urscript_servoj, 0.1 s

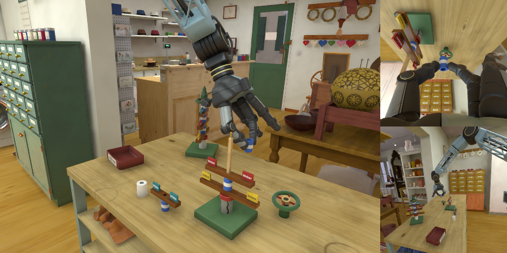R joints 55 47 20 91 -59 50 25, 564 -610 188, -17 -45 -87, 91 -40 3, 17, tips 0 -21 175, 30 103 173, 0 19 178, -30 108 171. Torso joints 633. Camera -91 -700 431, 89 34 -31, 37 -93 1
servoj([0.9530, 0.8186, 0.3426, 1.5897, -1.0351, 0.8674, 0.4311])
rq_move(227)
set_thumb([0.000, -0.021, 0.175])
set_index([0.030, 0.103, 0.173])
set_middle([0.000, 0.019, 0.178])
set_ring([-0.030, 0.108, 0.171])
set_torso([0.633])

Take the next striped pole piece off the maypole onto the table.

servoj([0.9136, 0.9241, 0.3186, 1.5119, -1.0733, 0.8464, 0.4736])
rq_move(252)
set_thumb([0.000, -0.013, 0.173])
set_index([0.030, 0.108, 0.170])
set_middle([0.000, 0.008, 0.174])
set_ring([-0.030, 0.108, 0.170])
